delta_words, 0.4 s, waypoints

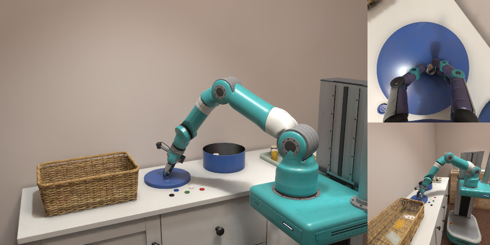R -90 557 1434, -39 86 34, 34 -21 92, 16, tips 0 -15 122, 10 12 123, -10 20 123. Camera 593, -1 23 97, 100 3 0

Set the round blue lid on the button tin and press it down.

R right 1 down 2 away 1 tipaway 0 close 16t500507498i500492499m500497500
